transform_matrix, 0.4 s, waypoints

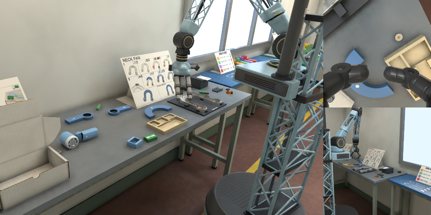R 385 395 131, -1 1 -100, -90 44 1, 20, tips 0 -24 158, 30 123 159, 0 19 160, -30 123 159. Base. Camera -644 1282 626, 73 -55 -40, -58 -81 7
matrix: -0.436 -0.900 -0.014 0.385 -0.900 0.436 0.006 0.395 0.001 0.015 -1.000 0.131; gripper: 0.020; thumb: 0.000 -0.024 0.158; index: 0.030 0.123 0.159; middle: 0.000 0.019 0.160; ring: -0.030 0.123 0.159
base: 0.000 0.000 0.000

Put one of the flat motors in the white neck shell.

matrix: 0.031 -0.999 -0.023 0.343 -1.000 -0.031 -0.004 0.397 0.003 0.023 -1.000 0.079; gripper: 0.019; thumb: 0.000 -0.023 0.157; index: 0.030 0.126 0.156; middle: 0.000 0.020 0.160; ring: -0.030 0.126 0.156
